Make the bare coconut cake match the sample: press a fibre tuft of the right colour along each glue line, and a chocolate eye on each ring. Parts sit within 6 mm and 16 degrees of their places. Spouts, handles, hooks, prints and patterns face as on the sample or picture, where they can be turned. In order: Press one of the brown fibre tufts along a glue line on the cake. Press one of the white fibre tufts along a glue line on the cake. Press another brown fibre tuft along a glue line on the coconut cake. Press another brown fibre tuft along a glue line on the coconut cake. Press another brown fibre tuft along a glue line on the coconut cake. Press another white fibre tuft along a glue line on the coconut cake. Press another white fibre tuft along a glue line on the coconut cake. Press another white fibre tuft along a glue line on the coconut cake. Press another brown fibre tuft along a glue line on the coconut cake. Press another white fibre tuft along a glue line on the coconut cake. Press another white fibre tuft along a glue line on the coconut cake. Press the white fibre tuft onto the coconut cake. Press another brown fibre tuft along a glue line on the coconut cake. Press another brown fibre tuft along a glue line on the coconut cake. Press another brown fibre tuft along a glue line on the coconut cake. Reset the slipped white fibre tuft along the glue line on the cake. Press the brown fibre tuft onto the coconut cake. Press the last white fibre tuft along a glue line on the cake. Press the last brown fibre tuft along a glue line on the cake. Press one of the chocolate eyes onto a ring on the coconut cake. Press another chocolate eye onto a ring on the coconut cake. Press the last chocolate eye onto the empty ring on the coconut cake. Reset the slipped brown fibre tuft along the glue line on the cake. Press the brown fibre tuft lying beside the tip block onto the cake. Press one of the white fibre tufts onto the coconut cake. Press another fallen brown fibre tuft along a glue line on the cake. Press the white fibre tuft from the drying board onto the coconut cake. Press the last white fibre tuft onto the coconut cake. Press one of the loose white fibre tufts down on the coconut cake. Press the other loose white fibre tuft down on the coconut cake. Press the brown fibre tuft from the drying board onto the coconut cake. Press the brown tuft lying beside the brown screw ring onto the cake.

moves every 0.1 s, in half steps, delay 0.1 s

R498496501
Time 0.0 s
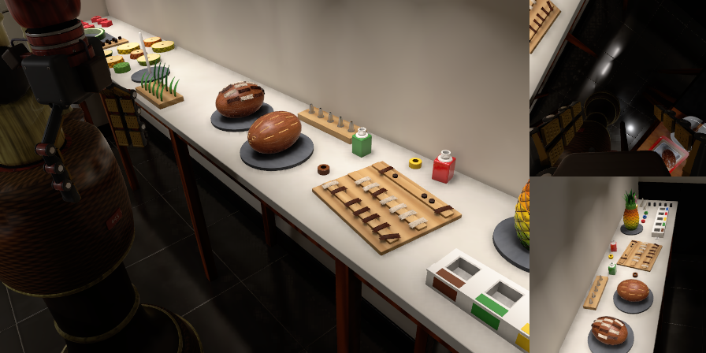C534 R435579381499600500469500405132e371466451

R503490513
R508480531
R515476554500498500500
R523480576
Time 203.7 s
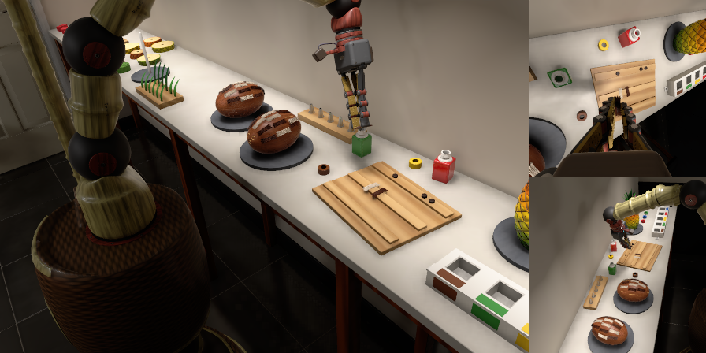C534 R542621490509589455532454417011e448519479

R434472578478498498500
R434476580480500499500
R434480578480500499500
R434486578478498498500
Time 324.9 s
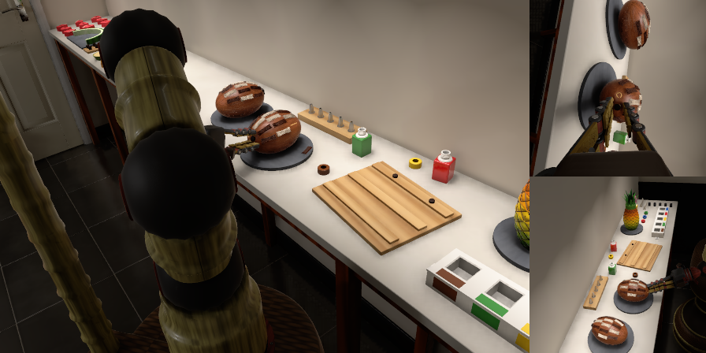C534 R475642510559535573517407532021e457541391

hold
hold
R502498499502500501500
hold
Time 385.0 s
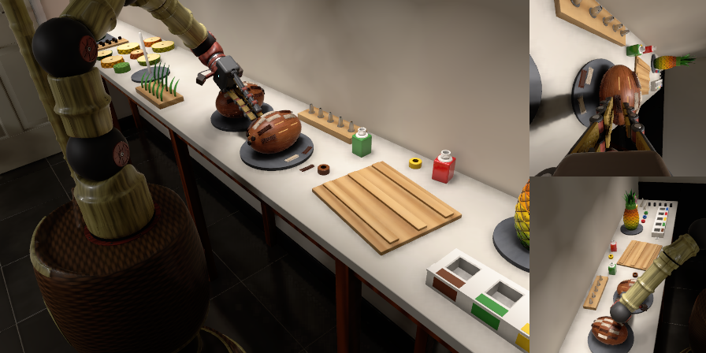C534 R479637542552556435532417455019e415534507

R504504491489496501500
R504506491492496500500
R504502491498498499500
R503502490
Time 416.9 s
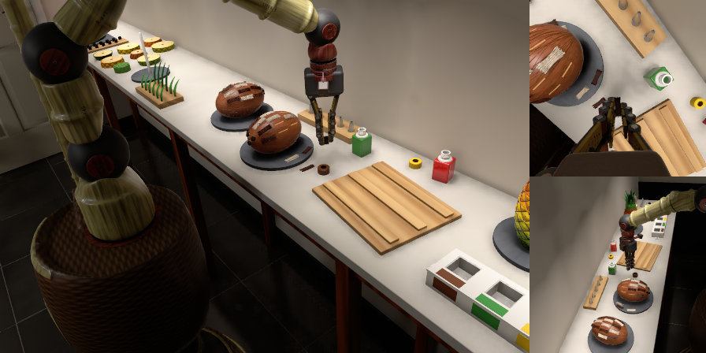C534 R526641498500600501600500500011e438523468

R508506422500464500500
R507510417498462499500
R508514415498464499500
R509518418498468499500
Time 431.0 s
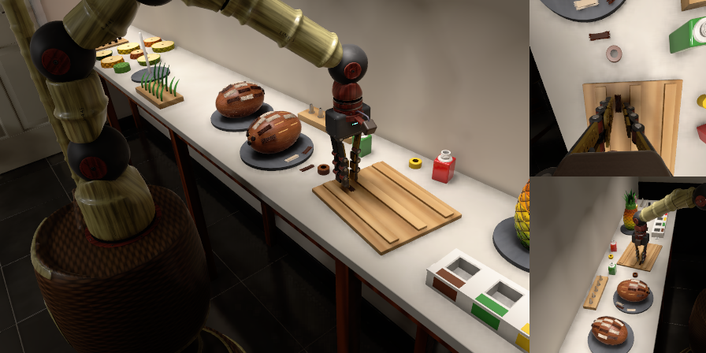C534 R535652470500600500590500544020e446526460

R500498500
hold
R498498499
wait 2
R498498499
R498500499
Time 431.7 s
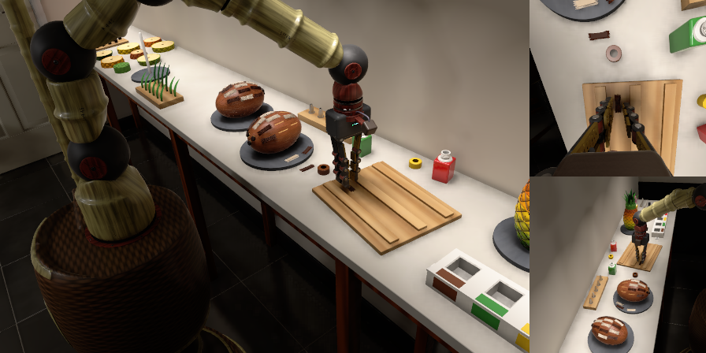C534 R535652470500600500590500544020e447527460

R498502499
R498504499
R498504499
R498504499
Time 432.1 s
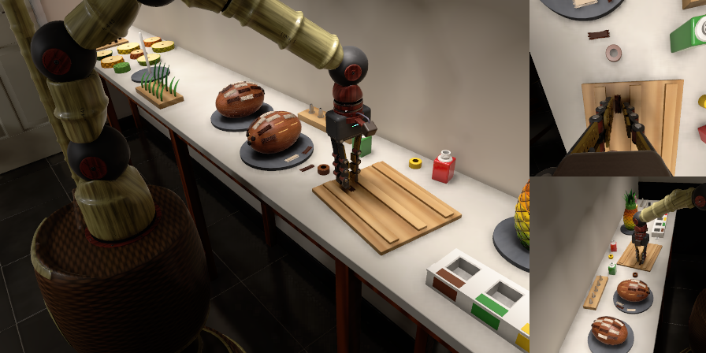C534 R535653470500600500590500544020e447527460

R498504499
hold
hold
hold
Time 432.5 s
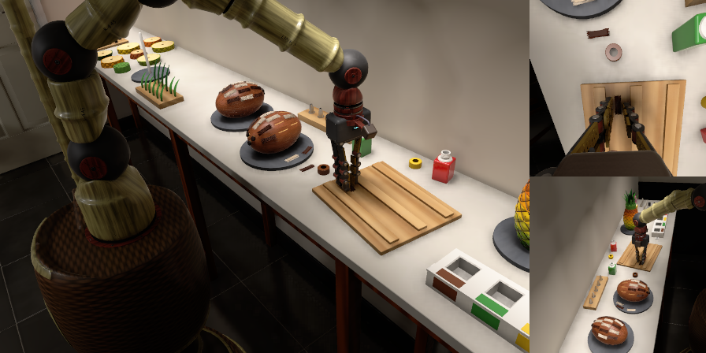C534 R535654470500600500590500544020e448527460

R498498501
R498500501
R498506499
R498510499
R498506499
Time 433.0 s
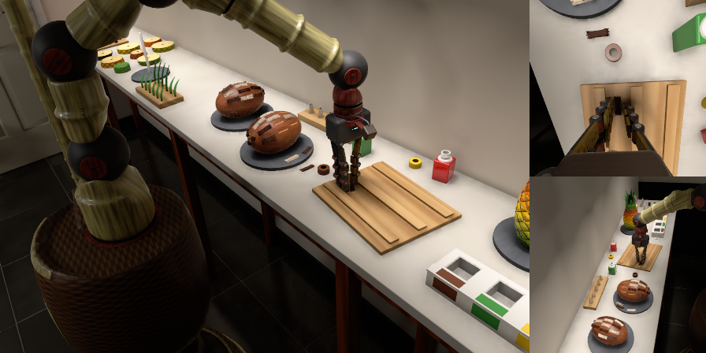C534 R535656470500600500590500544020e448528460

hold
hold
R498498499500500500496
R498496499
hold
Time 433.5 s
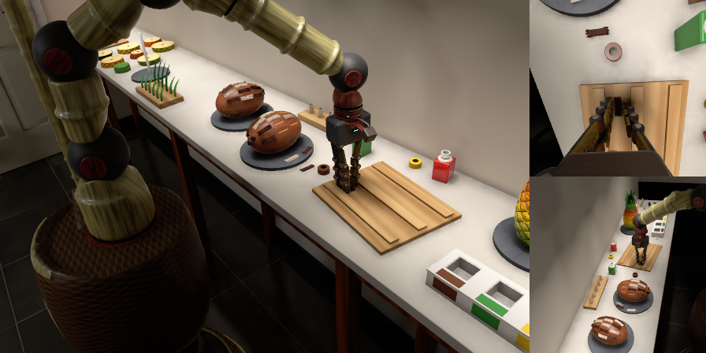C534 R535656470500600500590500544020e448528460

hold
hold
hold
R498496499
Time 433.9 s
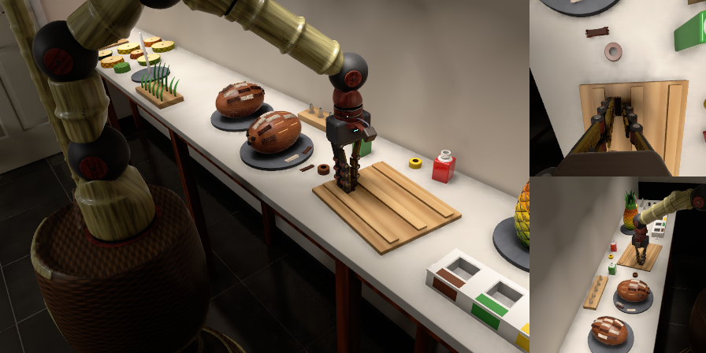C534 R535656470500600500590500544016e448528460

hold
hold
R498496499500500500494
hold
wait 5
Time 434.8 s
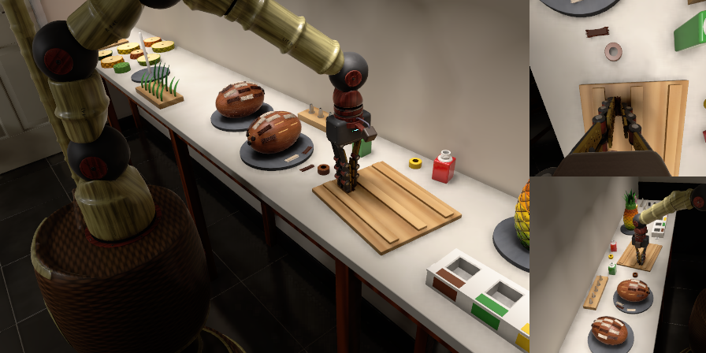C534 R535656470500600500590500544011e448528460

R498498499501500498497
R498492499
R496482499
R497472503499502504500
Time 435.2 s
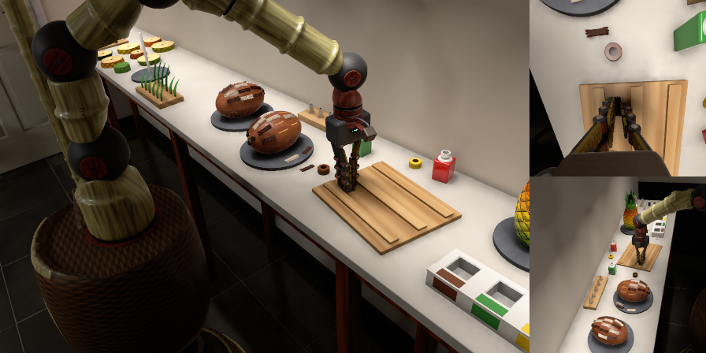C534 R535655470500600500590499544011e447527460

R495464511499508510500
R493462521500516516500
R488464530499520520500
R484468537498522522500
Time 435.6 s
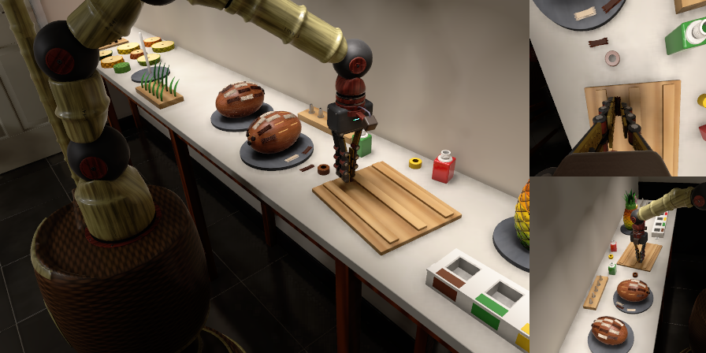C534 R534648473492600500593508536011e450527462

R483472541500524525500
R486478540499524527500
R486482538499524527500
R484484537499526527500
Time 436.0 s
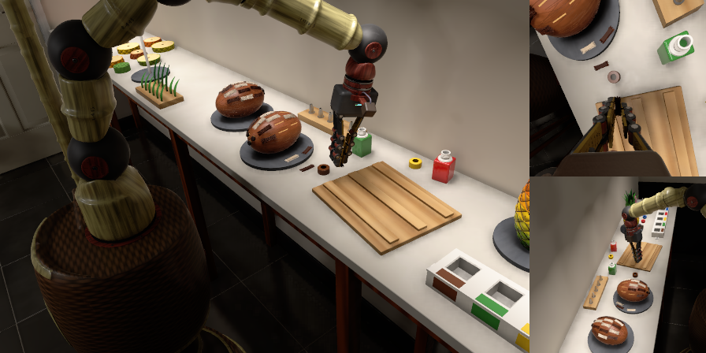C534 R531643482473596502595526519011e457530465

R485484535499526527500
R485486533500524525500
R485488533500524525500
R485488533499526527500
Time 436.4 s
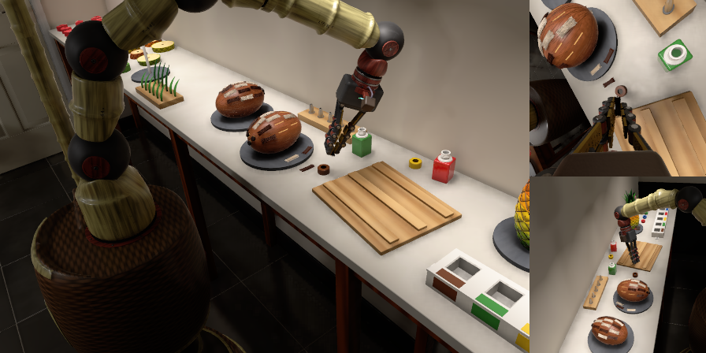C534 R528640490457590508590543501011e465534467

R485488533499526527500
R485490533500526525500
R483490535502526525500
R481490534502524525500
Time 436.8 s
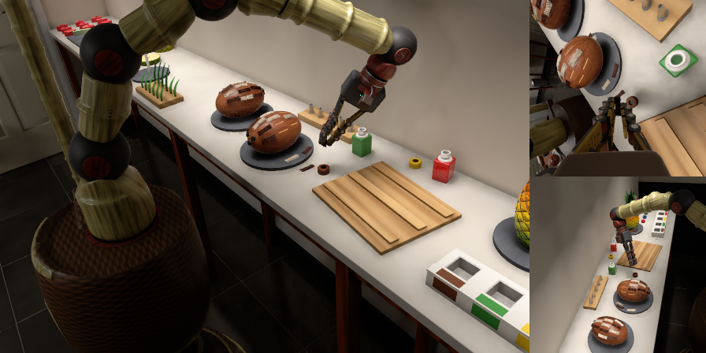C534 R526638497444581515580558486011e470538468

R483490533500524525500
R481492534499526527500
R478494536499526527500
R478494538500526525500
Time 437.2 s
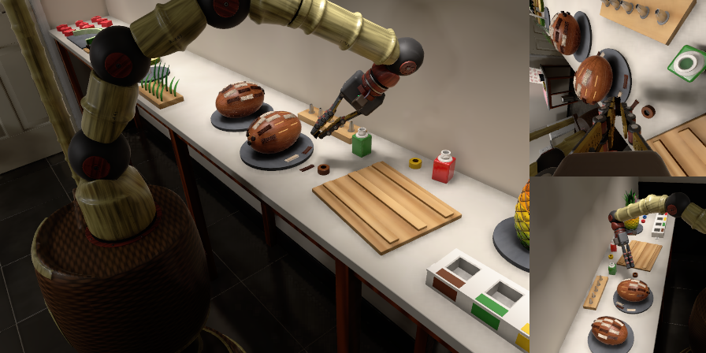C534 R522637505432568528561573470011e476543469

R475494539500524525500
R471496538500524525500
R470498538500522523500
R471500532499518518500
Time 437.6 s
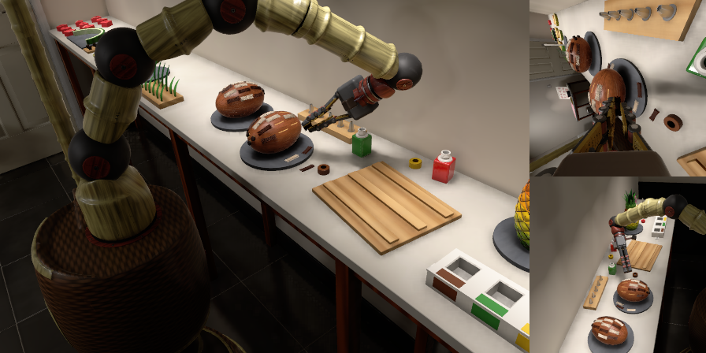C534 R518636513427557539543582461011e477545469

R476504523501514513500
R484504514500510506500
R490502506501504504500
R493498502
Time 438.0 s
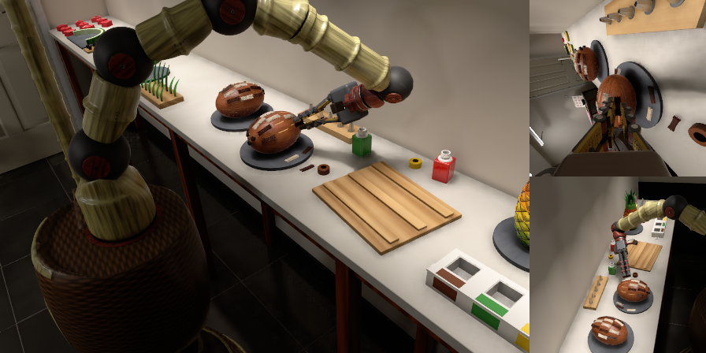C534 R513637519427549547529585457011e477546469

hold
R498496499
hold
hold
R490500506500502500500
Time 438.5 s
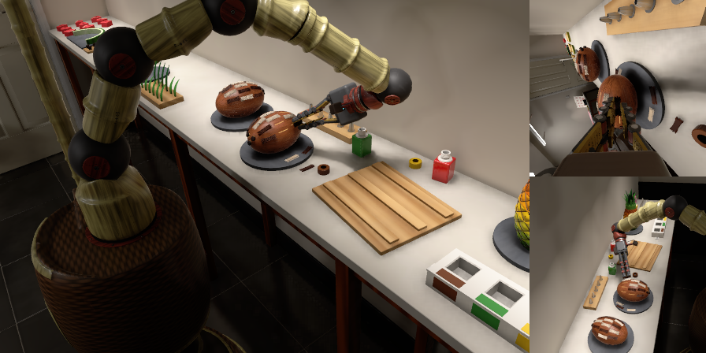C534 R512638519426548547529586457011e477546469

R483504510
R483504510
R488502505
R496500501
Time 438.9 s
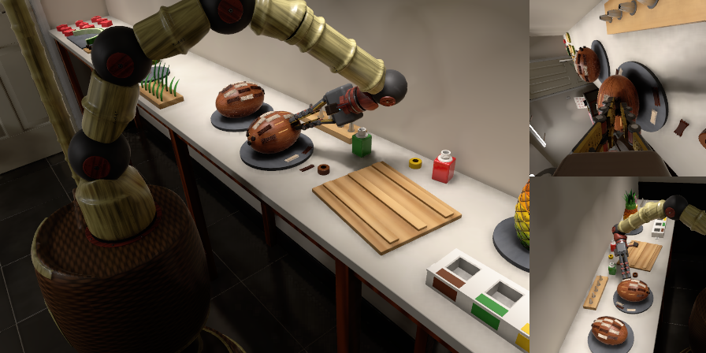C534 R510639521427548548528586457011e476545470

hold
hold
R498496499
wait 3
R498498499500500500507
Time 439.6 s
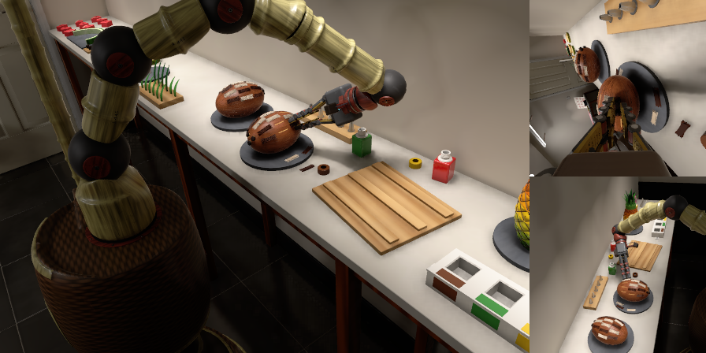C534 R510639521426548548528586457011e476545470

hold
hold
hold
hold
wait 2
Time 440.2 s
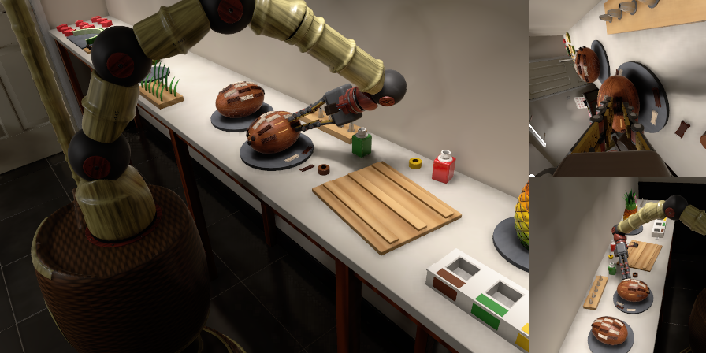C534 R510639521427548548528586457018e476545470

hold
hold
hold
R496498499
hold
hold
R496498499
R499498498
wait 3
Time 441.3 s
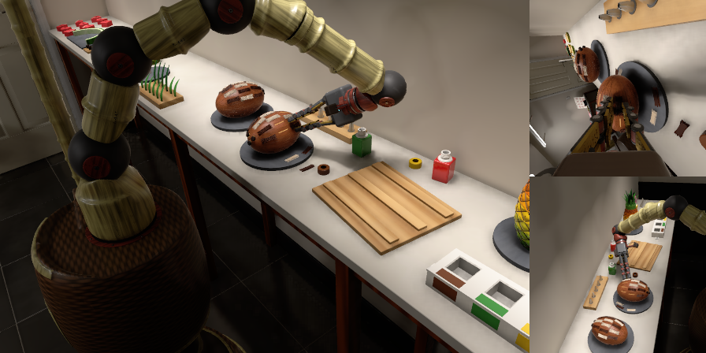C534 R510639521426548548528586457018e476545470

R498498499501500498491
hold
R498496499500500500500
hold
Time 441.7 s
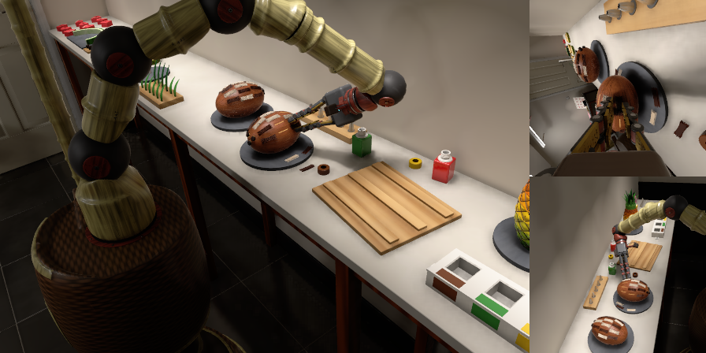C534 R510639521427548548529586457018e476545470

hold
hold
hold
hold
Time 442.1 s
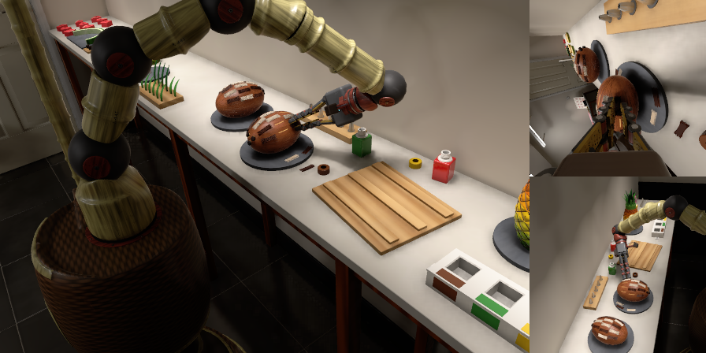C534 R510639521427548548528586457011e476545470

hold
R501496498
R503492495
R506490493
R503492495
R501494498
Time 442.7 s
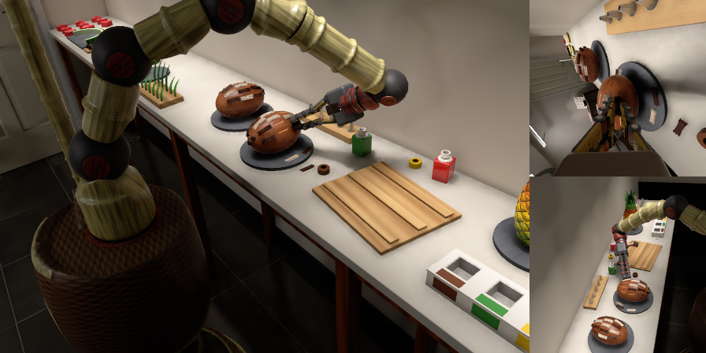C534 R511638520427548548528586457011e476545470

hold
hold
hold
R494500500
R489502503
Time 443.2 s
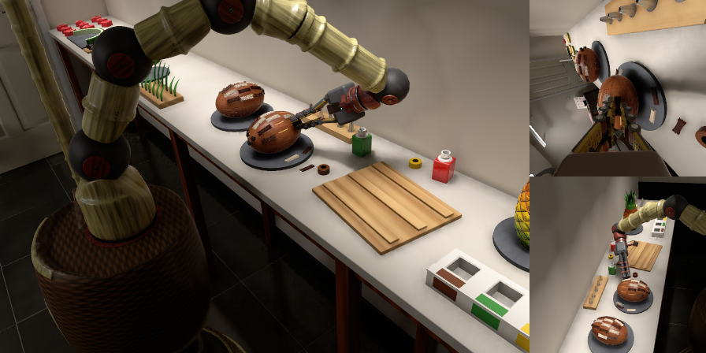C534 R511638520427548548528586457011e476545470

R488502505
R491502504
hold
hold
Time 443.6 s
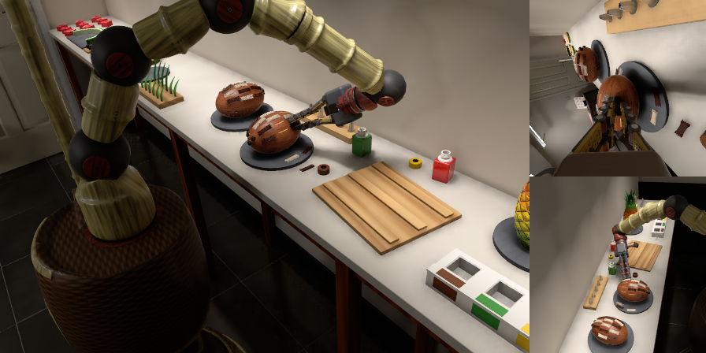C534 R510639521427548548528586457011e476545470

R498498501500502500507
hold
hold
hold
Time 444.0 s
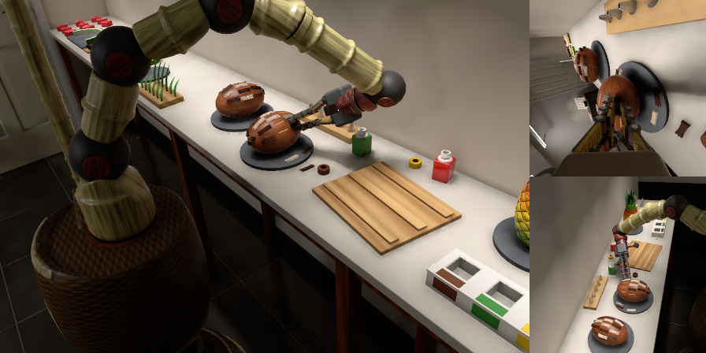C534 R510639521427548549528586457011e476545470

hold
hold
hold
hold
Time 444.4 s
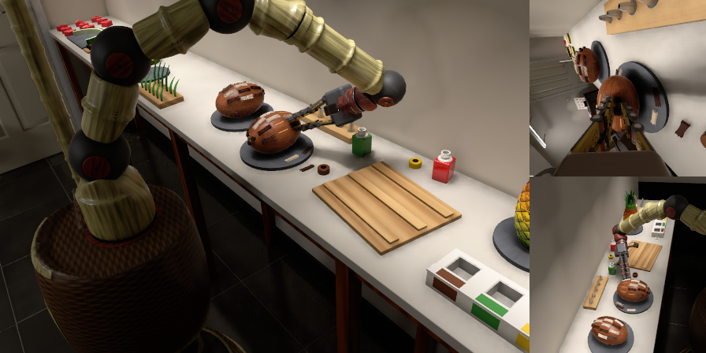C534 R510639521427548549528586457018e476545470

R496498499
R498496499
R499496498
hold
hold
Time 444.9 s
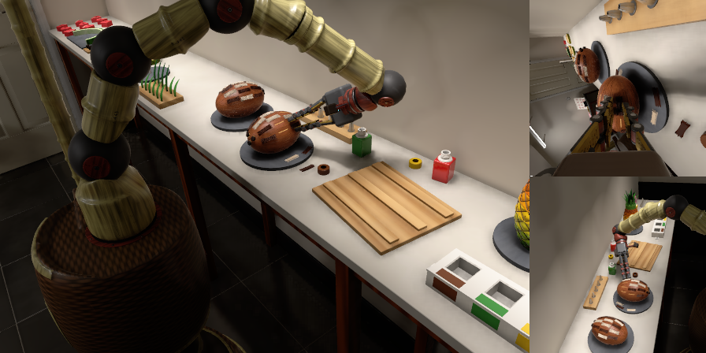C534 R510639521427548549528586457018e476545470

R498496499
hold
hold
R496498501
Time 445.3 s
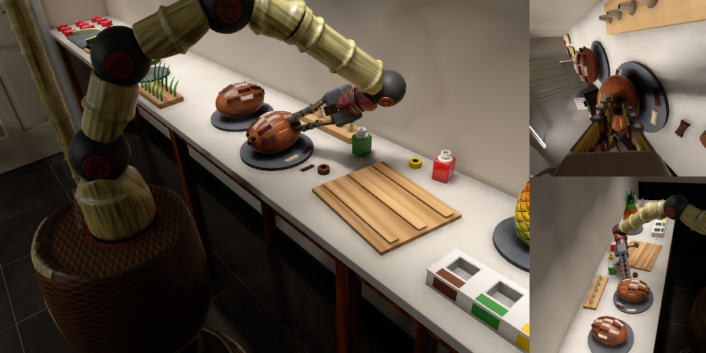C534 R510639521427548549528586457018e476545470

hold
hold
R496498501
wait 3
R498500499
